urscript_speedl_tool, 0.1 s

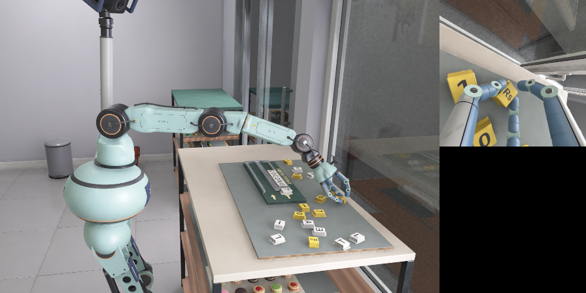R 470 626 1333, 62 74 -26, 2 -34 -94, 26, tips 0 -21 148, 15 9 146, -20 14 148. Base. Camera 658, 0 31 95, 100 -1 0

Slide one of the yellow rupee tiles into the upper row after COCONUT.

speedl(in_tool([0.000, 0.000, 0.000, 0.00, 0.00, 0.00]), a=5)
rq_move(236)
set_thumb([0.000, 0.000, 0.000])
set_index([0.000, 0.000, 0.000])
set_middle([0.000, 0.000, 0.000])
set_base([0.000, 0.000, 0.00])
